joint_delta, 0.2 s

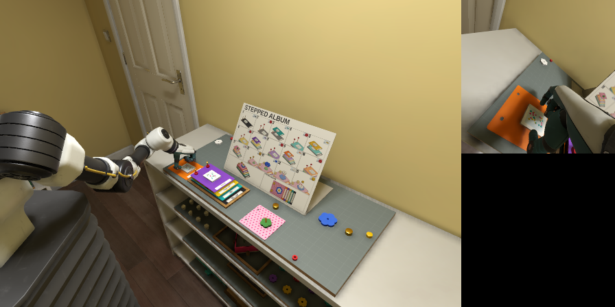R joints 37 -6 42 -35 -54 55, 628 -228 836, 0 0 -100, 79 -62 0, 35, tips 15 12 111, 15 81 112, 7 44 74, -10 40 66, -22 39 59. Torso joints 440. Base. Camera -353 -589 1558, 82 13 -56, 10 -99 -8

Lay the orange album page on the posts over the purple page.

R504502474492519516501t500500500i500500500m500500500r500500500l501500500 B500500500
